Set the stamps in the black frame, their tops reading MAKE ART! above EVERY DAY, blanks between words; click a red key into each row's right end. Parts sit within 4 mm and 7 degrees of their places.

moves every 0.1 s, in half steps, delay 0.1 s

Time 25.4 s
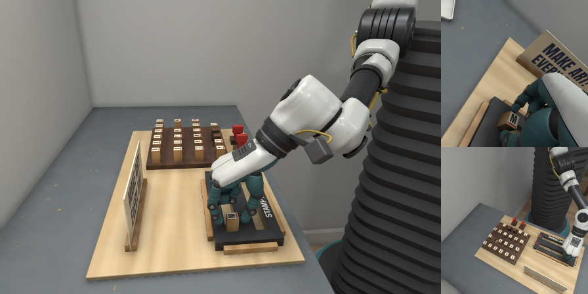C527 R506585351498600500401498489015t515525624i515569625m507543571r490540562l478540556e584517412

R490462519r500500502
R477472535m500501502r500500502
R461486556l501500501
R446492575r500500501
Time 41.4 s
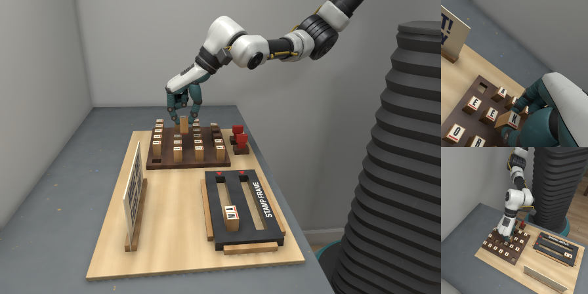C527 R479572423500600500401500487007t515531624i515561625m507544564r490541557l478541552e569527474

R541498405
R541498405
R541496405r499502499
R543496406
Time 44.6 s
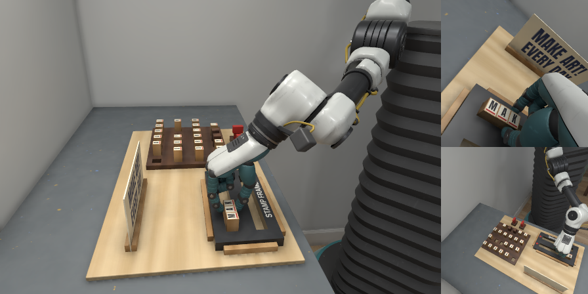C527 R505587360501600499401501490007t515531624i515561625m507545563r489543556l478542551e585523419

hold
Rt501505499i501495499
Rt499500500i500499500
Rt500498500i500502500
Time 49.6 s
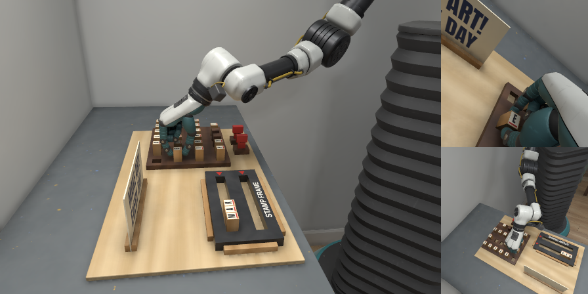C527 R475587413500600500401500488008t515530624i516563626m506543574r490540566l479540559e569528456

Rt501507498i501491497m500500497r500500497l500500498
R502494501t501510497i502489497
R502482501m500500497r500500497l501500497
R503468499t501511497m500500497r500500497
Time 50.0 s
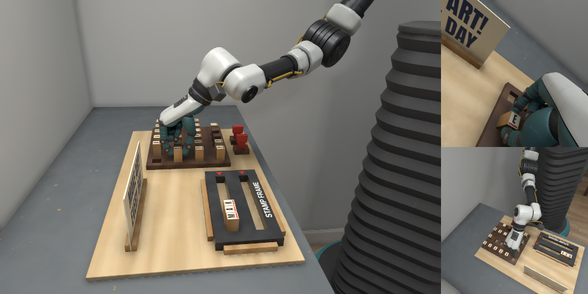C527 R475587413500600500401500488007t515530624i516561625m506543572r490540564l478540557e569528456

R503452499m500500497l501501498
R503444499m500500497r500500497l500500498
R507444493m500500497l500500498
R515452481m500500497r500501497l500500498
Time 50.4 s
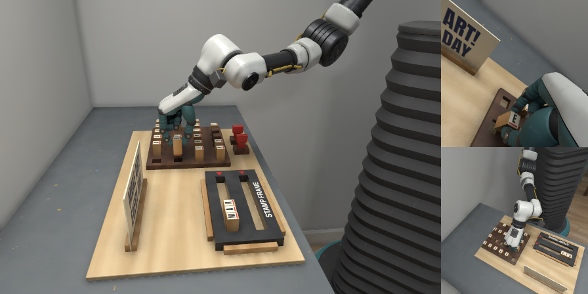C527 R475579413500600500401500488006t515531624i516561625m506544568r490540561l479540555e568528458

R527468463
R539480442m500500497r500501498l500501498
R548490424
R555494414
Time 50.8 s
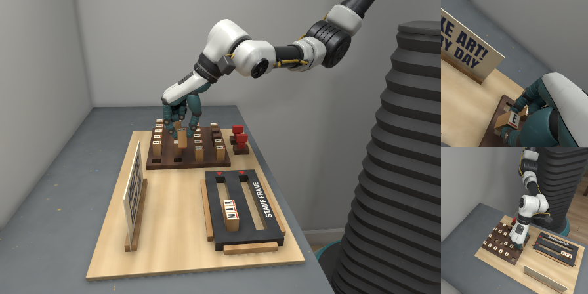C527 R480572405500600500401500488006t515531624i516561625m506544565r490541558l478540553e570529454

R560496410m500501499r500501499l500501499
R560498410
R560498410
R557498413500498500500r500501499
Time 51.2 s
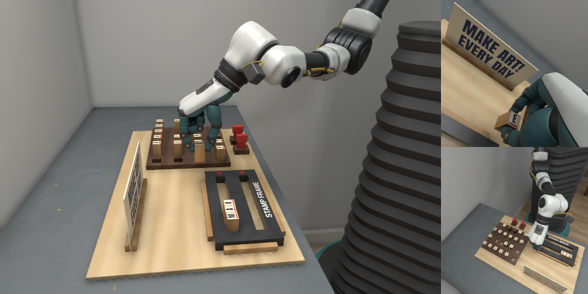C527 R491572387500600500401500488007t515531624i516561625m506544563r490542557l478542551e578530440

R551502423
R542510437
R531524456
R520532473
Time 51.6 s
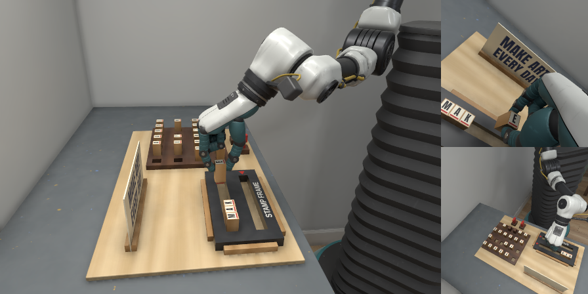C527 R501573370500600500401500487007t515531624i516561625m506545563r490542556l478542551e585528428

R512532486
R507526493
R506514499
hold
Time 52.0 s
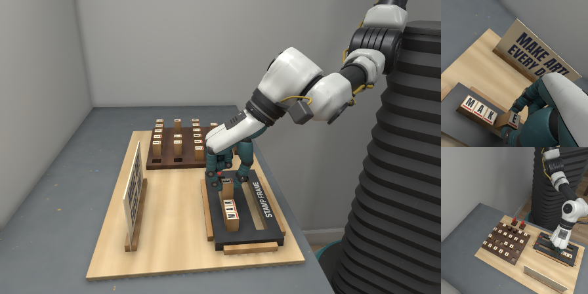C527 R504580366501600500401501487007t515531624i516561625m506545563r490542556l478542551e586527425

hold
hold
R501500498499506502500
R502504497501510503500
R504512498502508501500
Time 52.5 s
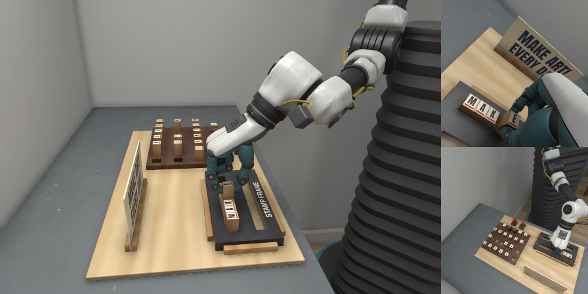C527 R504581366500600500401500489007t515531624i516561625m506545563r490542556l478542551e587527425

R503516499
R503518499
R502516501t502511497r499501500
R504510498
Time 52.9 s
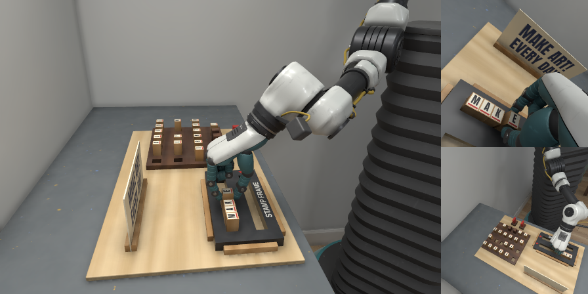C527 R504585366500600501400500493007t515531624i516561625m506545563r490542556l478542551e586526423

R502502497
R503500495
R502498497
hold
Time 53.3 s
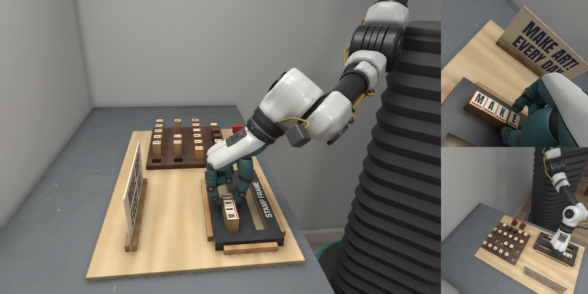C527 R504587365500600501400500492007t516531624i516561625m506545563r489543556l478542551e586525422

hold
Rt501508498i500493498
Rt500503499i500498499
Rt500499500i500501500
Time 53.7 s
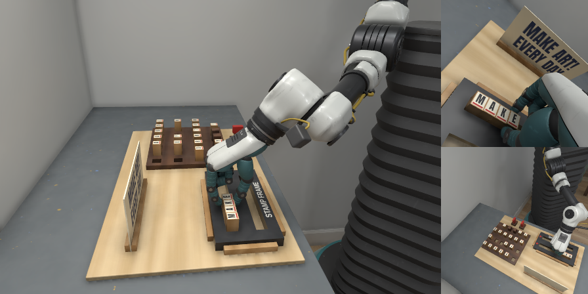C527 R504587365500600501400500492007t516530624i516561625m506545563r489543556l478542551e586525422

Rt500497500i500503500
Rt500495500i500505500
Ri500504500
Rt500498500i500504500m500499503r500499502l500499501
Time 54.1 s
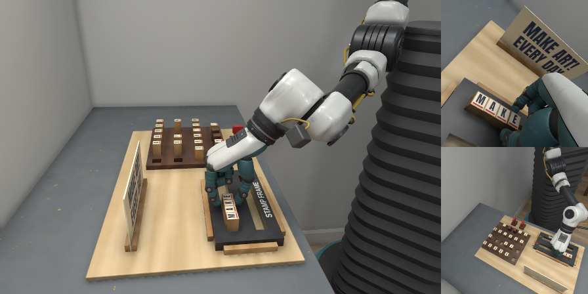C527 R504587365500600501400500492013t516526624i516565625m506545563r489543556l478542551e586525422

Rm500499507r500500504l501498505
R503494499i499502500m500498507r500499504l500499503
R503486499m500500506r501497504l501499505
R504474501m500500502r500498504l501499504
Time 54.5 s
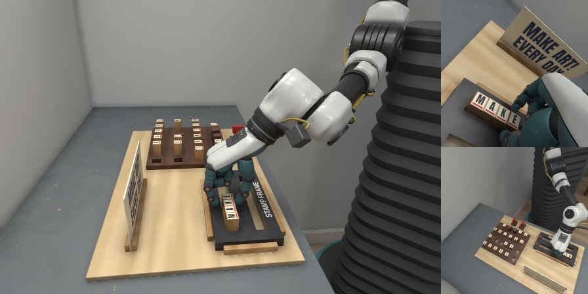C527 R504587365500600501400500492015t515525624i516569625m506543570r490542560l478540555e586525422

R504462505t500499500m500500502r500499505
R501458513m500500502
R499466531l500500502
R497478551m500501502r500500501l500500501
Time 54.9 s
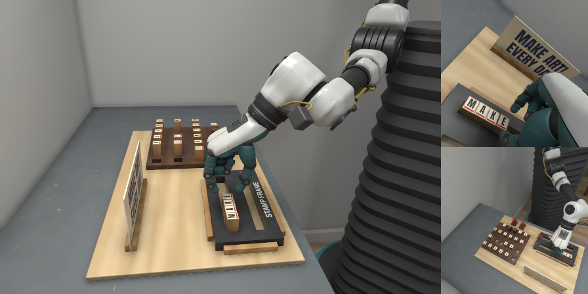C527 R504580367500600500400500492016t515525624i515569625m506543572r490540565l479539558e587526424

R495488576500498500500
R493494594
R494498604500498500500
R494496604500498500500
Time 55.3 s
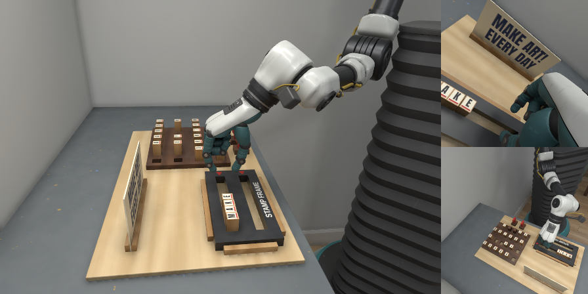C527 R503578383500600500400500491016t515525624i515569625m506543574r490540566l478539559e588533436

R493496601500498500500
R493496601500498500500
R494498604
R494498604501498498500
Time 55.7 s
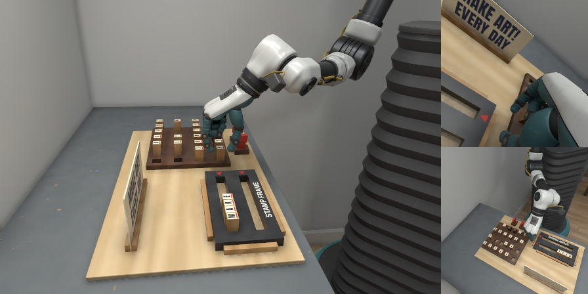C527 R501578405499600500401499490016t515525624i515569625m506543574r490540566l478539559e587537457

R492496603
R491496600500498500500
R494500585500498500500
R496502567500498500500
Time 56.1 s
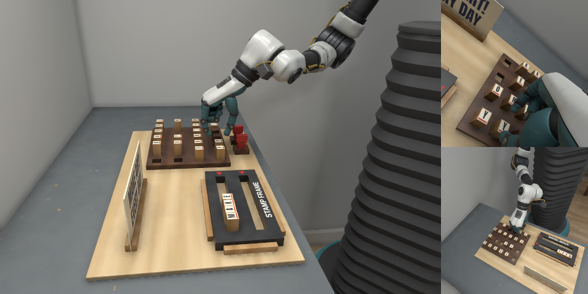C527 R499578426500600500401500488016t515525624i515569625m506543574r490540566l478539559e583534481

R498502542
R500504522
R500502507
hold
